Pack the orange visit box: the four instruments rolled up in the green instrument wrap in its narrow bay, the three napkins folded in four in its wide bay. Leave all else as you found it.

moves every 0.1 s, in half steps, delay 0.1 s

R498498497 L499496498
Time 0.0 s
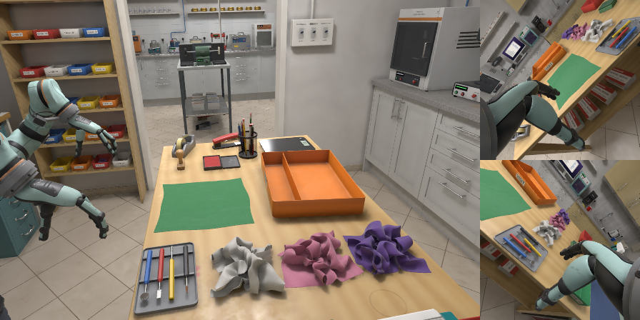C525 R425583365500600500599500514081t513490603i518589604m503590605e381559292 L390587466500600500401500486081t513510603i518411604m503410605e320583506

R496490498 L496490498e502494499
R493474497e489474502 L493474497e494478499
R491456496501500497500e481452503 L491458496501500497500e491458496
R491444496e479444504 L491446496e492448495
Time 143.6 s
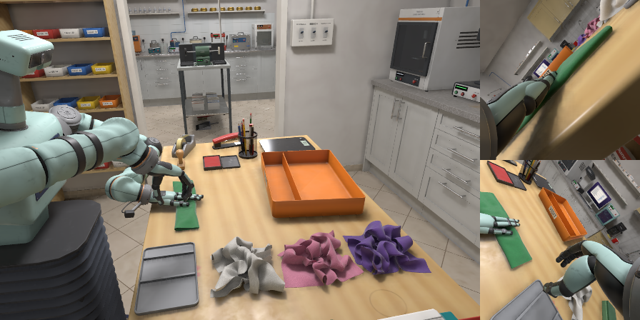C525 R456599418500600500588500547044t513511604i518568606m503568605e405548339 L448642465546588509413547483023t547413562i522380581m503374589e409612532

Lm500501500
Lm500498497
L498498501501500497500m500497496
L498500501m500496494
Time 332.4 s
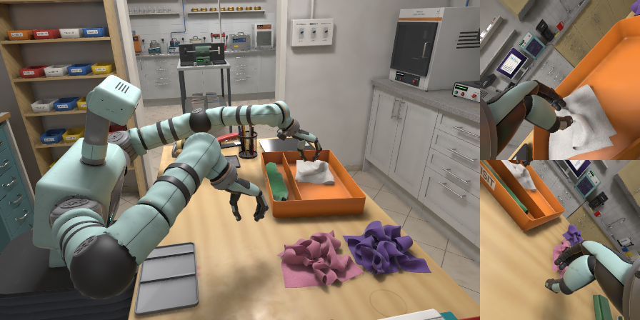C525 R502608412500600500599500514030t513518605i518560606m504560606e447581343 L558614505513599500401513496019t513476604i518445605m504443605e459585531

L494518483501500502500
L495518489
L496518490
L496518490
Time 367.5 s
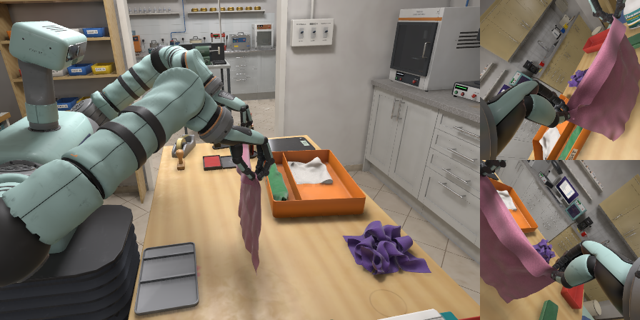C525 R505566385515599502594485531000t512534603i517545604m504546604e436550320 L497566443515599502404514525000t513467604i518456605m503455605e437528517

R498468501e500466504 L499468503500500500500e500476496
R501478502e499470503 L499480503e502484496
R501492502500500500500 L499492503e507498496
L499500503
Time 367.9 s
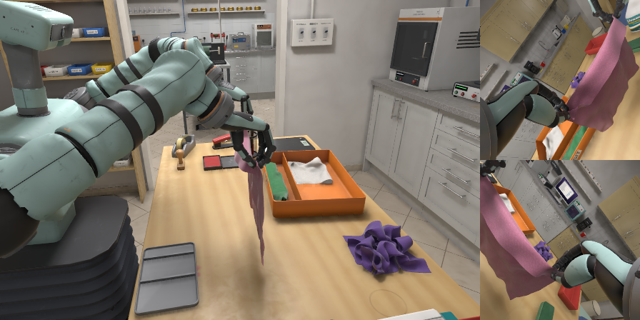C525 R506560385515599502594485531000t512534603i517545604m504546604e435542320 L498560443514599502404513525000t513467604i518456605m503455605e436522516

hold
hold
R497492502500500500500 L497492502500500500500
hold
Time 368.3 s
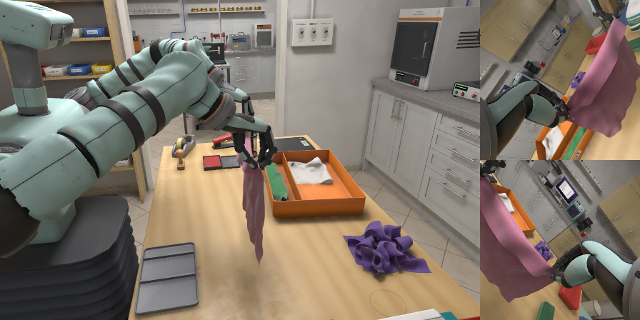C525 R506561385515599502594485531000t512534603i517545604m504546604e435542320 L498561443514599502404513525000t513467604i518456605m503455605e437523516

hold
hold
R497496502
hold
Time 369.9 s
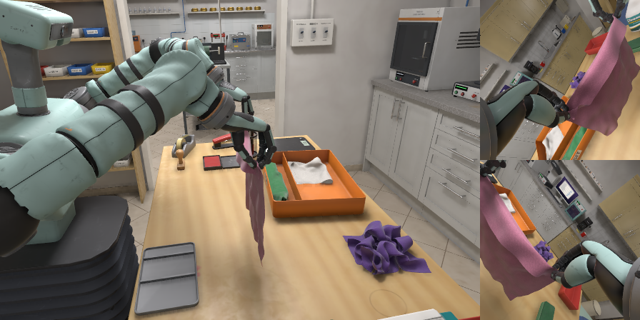C525 R506561386515599502594486531000t512534603i517545604m504546604e435542320 L498561443514599502404513525000t513467604i518456605m503455605e437523516

hold
hold
hold
R492496510 L490498511
R484496520498498501500 L482498521
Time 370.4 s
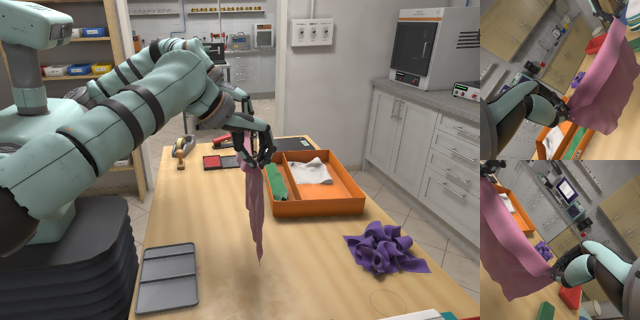C525 R506561386514599502594486531000t512534603i517545604m504546604e435542320 L498561443514599502404513525000t513467604i518456605m503455605e437523516

R474498531 L474496533
R470498538500496500500 L469496541
R466498540500496500500 L467496545501502502500
R466498540500496500500 L466496543
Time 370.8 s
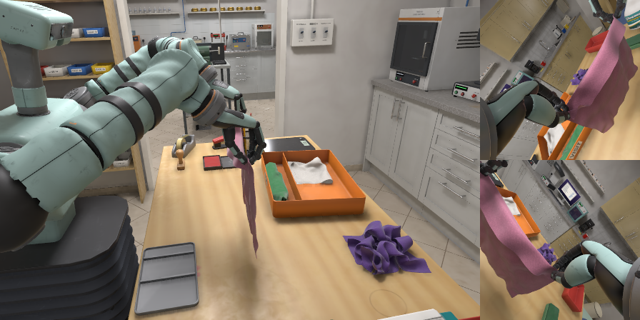C525 R501561392514599502593486533000t512534603i517545604m504546604e436541322 L493561451514599502404513525000t513467604i518456605m503455605e433523523

R467500538 L466498543
R467502538498496501500 L466498540
R467502538 L465498539498502501500i500507497
R464502537500496500500 L464498540
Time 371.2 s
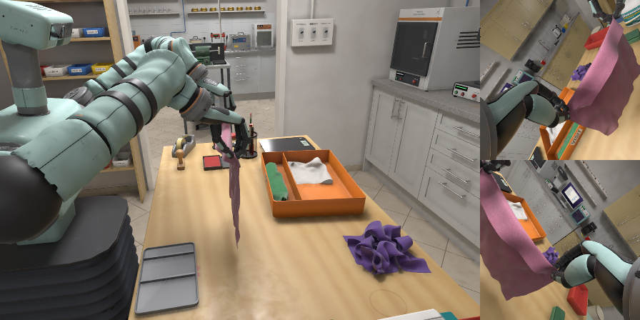C525 R495562400514599502593486535000t512534603i517545604m504546604e439540324 L487561458514599502404513526000t513467604i518456605m503455605e428522532

R464502537500496500500 L465498541501502502500
R466502536500496500500 L464498540
R465502534498496501500 L464500540
R463502535498496501500 L464500537
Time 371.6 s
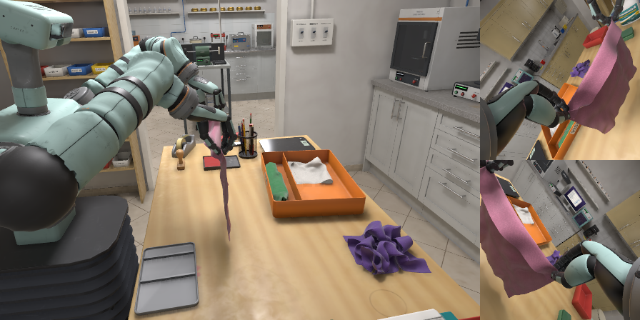C525 R487563409514599502592486538000t512534603i517546604m504546604e442539327 L478561468514599502405513527000t513467604i518456605m503455605e420523541

R463504535499496503500 L464500537501502502500
R464504533499496503500 L463500538
R464504533499494503500 L462502536499500503500
R462506534 L462504534500500504500
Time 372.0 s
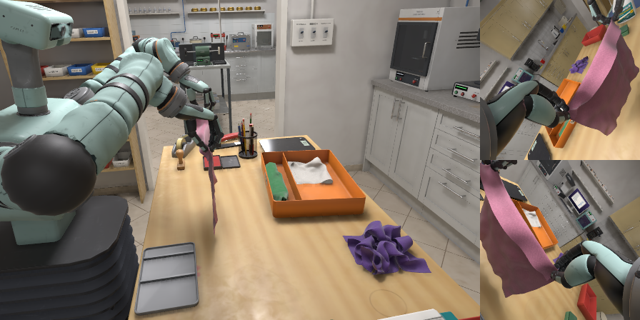C525 R479565416513599501591488541000t512534603i517546604m504546604e445538332 L471562476514599502405513528000t513467604i519456605m503455605e412525549

R461508532501496502500 L462506534
R462508529499494503500 L462506534499502503500
R460508530499494503500 L459506533499502503500
R462508529499494503500 L461506532
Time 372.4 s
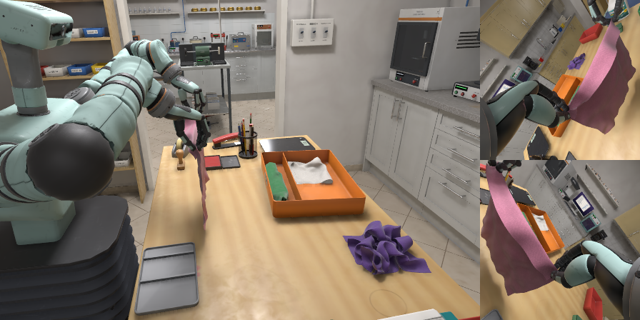C525 R471567423511599501589489544000t513534603i517546605m504546604e449536337 L463564484512599501405511529000t513467604i519457605m503455605e402527556

R467506523 L468506525502500503500
R476504515498496501500 L477504517t501490497
R489502505 L488500508
R496500500
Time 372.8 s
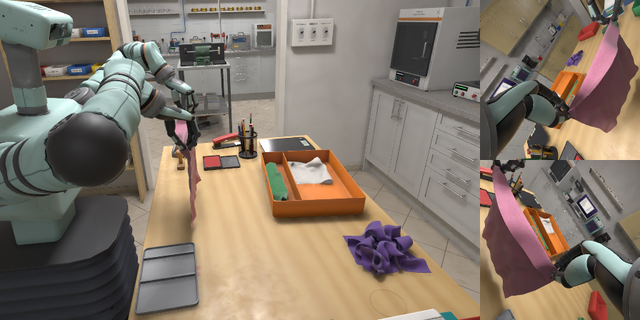C525 R465568428510599501588490547000t513534603i517546605m504546604e452535343 L457566489510599502405510529000t513468604i518457605m503455605e394529560

hold
hold
hold
hold
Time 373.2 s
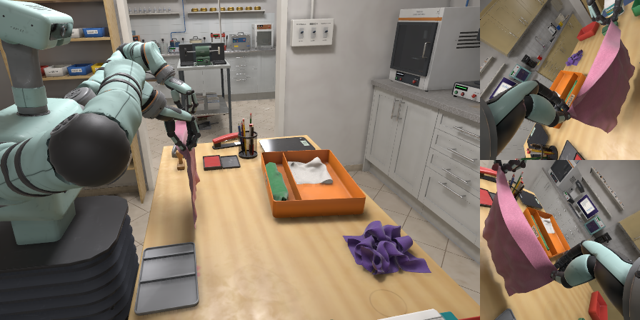C525 R465569428510599501588491547000t513534603i517546604m504546604e452535343 L457566489510599502405509529000t513468604i518457605m503455605e393529560

R498496497
L496496498
hold
hold
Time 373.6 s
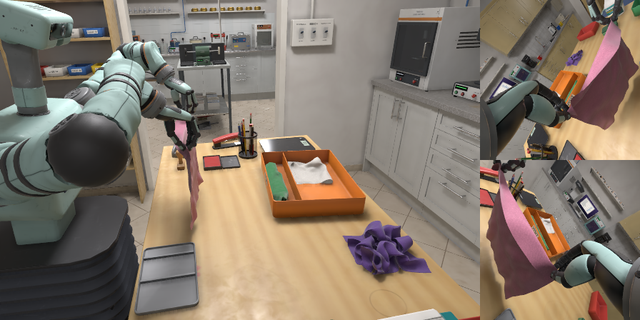C525 R465569428510599501588491547000t513534603i517546604m504546604e452535343 L456566489510599502405509529000t513468604i518457605m503455605e393529560

hold
hold
R496502498 L496504498498500501500
R493508497 L496510498
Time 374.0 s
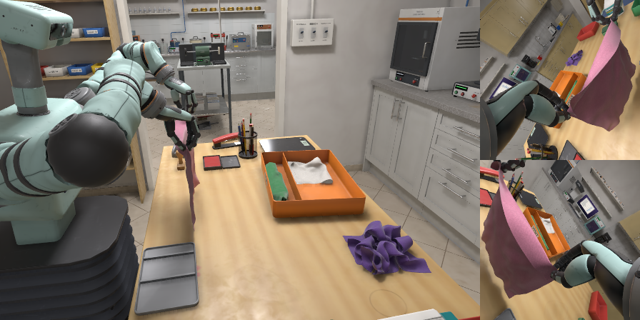C525 R465569428510599501588491547000t513534603i517546604m504546604e452535343 L456566489510599502405509529000t513467604i518457605m503456604e393529560

R493516497501500502500 L496516498
R496520498502502503500 L496520498
R499520498 L496522498499500503500
R500520500 L499520498
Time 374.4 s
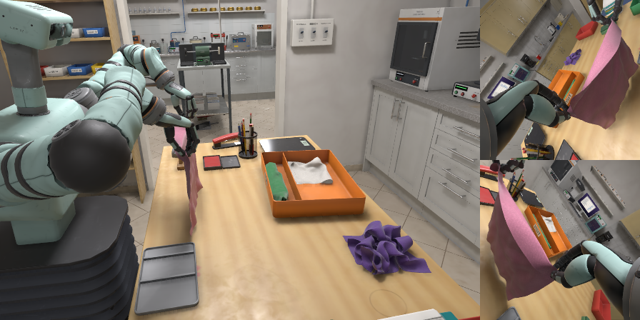C525 R464572428509600501588492546000t513534603i517546604m504546604e453537342 L456569488509600501405509529000t513467604i518457605m503456604e394530560

R504520500 L507520500
R512518500499500503500 L513518501
R520516501 L520516501501500502500
R523516502e510526501 L525516503
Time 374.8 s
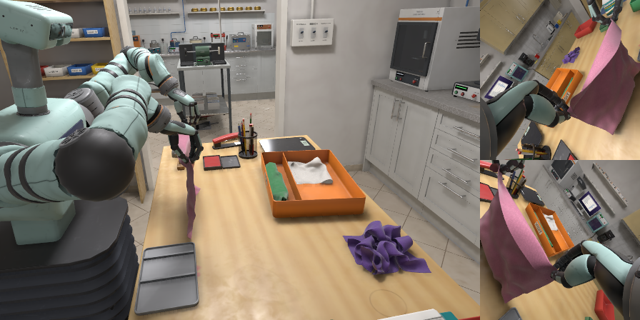C525 R466577428508600501588493546000t513534603i517546604m504546604e454540342 L458574489508600501405508529000t513467604i518457605m503456604e396532561

R524518501e509524499 L527518502
R527518502 L525518503498500501500
R528518503501500502500 L527518504
R528518503 L531518504500500500500
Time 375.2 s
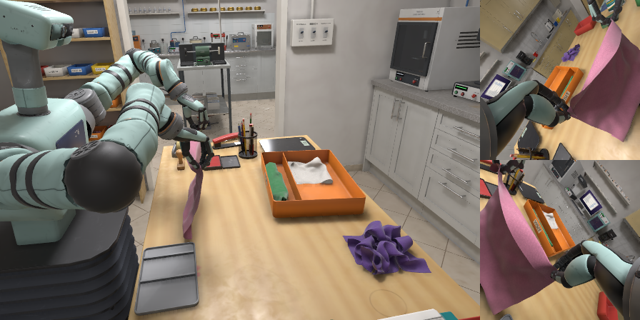C525 R473582429507600501588493546000t513534603i517546604m504546604e455544343 L465580489506600500405506529000t513467604i518457605m503456604e400534560

R533520503 L534520505
R535522503500500500500 L537522505500500500500e525508491
R538522504 L538522504501500502500
R541522505501500502500 L541522505
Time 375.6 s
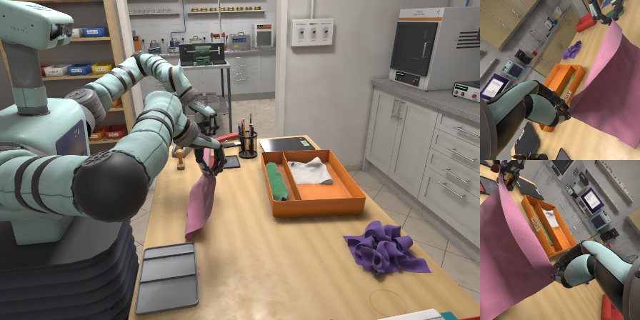C525 R481587430506600501588495546000t513534603i517546604m504546604e456548343 L473585491505600500404505529000t513467604i518457605m503456604e405536559

R541522505 L542522506500500500500
R541520505500500500500 L541520505
R541522505 L541520505500500500500
R541522505500500500500 L539522506498500501500
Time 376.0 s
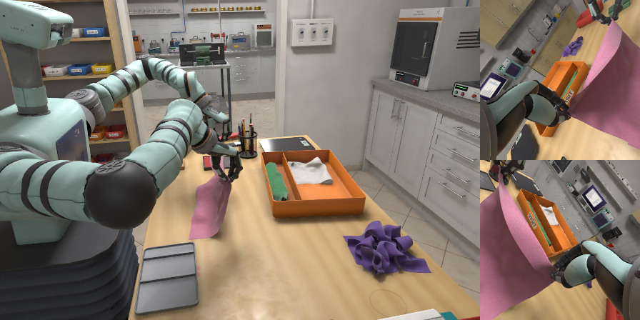C525 R490593431504600501588496546000t513534603i517546604m504546604e458552345 L483590492504600500404504529000t513467604i518457605m503456604e411539557

R538520504501500502500 L538522504
R538520504 L538520504500500500500
R541522505500500500500e510526520 L541520505501500502500
R542522506498500501500e510526520 L544522505
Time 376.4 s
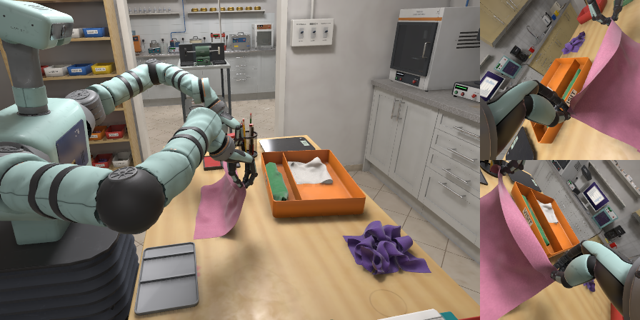C525 R500598432503600501589497546000t513534603i517546604m504546604e460556348 L492596493502600500405502530000t513467604i518457605m503456604e417543554

R544522505 L544522505
R541520505500500500500 L542520506500500500500
R537518505501500502500 L537520505
R531518504 L529520505500500500500
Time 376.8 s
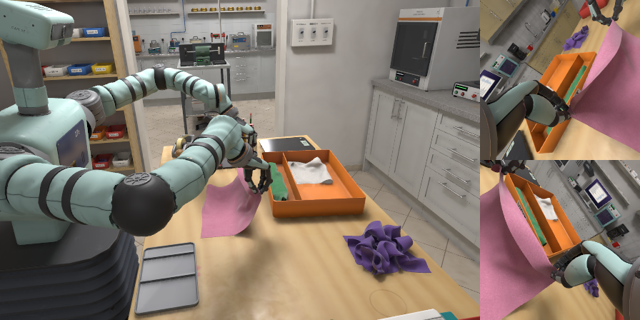C525 R509603434501600500589499546000t513534603i517546604m504546604e462561352 L501600494501600500404501530000t513467604i518457605m503456604e423547551

R520520501e505504516 L521518503
R511518498500500500500e503498508 L512518500500500500500
R499514498 L497516499
R490514499 L486514497
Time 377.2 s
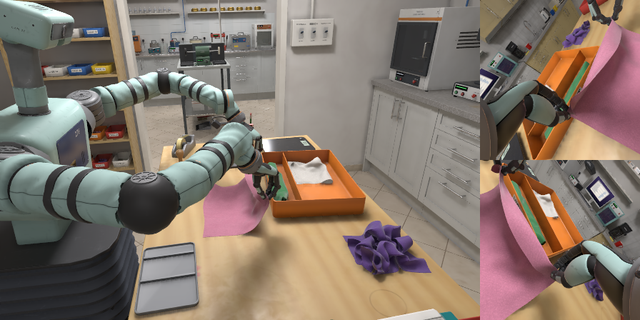C525 R514608434500600500588500547000t513534603i517546604m504546604e463562355 L506605495500600500405500530000t513467604i518457605m503456604e426551549

R479514497 L478512495
R473514496 L471512495
R473510496 L471508495
R478506495 L476504496
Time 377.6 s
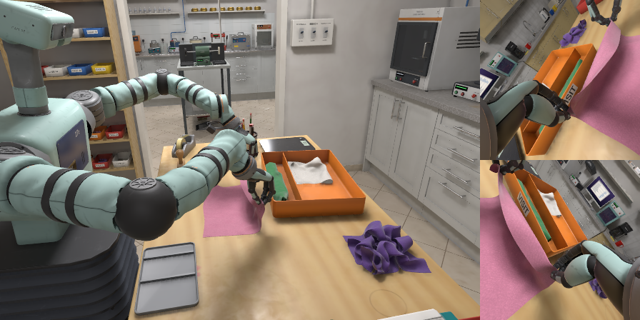C525 R511612434500600500588500547000t513534603i517546604m504546604e462564353 L502609495501600500404501530000t513467604i518457605m503456604e425552550

R486502497 L485502498
hold
hold
hold
